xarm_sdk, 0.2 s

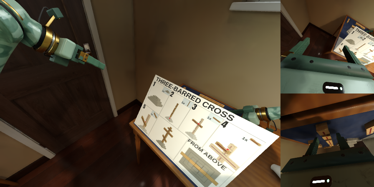R 566 -512 23, 47 51 -72, -74 68 0, 58. L 535 206 353, 58 -40 -71, -51 -86 8, 110. Base. Camera 175 3 522, 75 3 -66, 4 -100 0
right.set_servo_cartesian([566.1, -512.0, 22.6, 179.7, 43.7, -132.9])
right.set_gripper_position(447)
left.set_servo_cartesian([535.2, 206.4, 353.4, 173.9, -44.8, -26.2])
left.set_gripper_position(850)
base.move(0.0, 0.0, 0.0)

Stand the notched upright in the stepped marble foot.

right.set_servo_cartesian([566.6, -511.3, 17.1, 180.1, 44.0, -132.6])
left.set_servo_cartesian([535.0, 206.4, 353.6, 173.9, -44.8, -26.2])
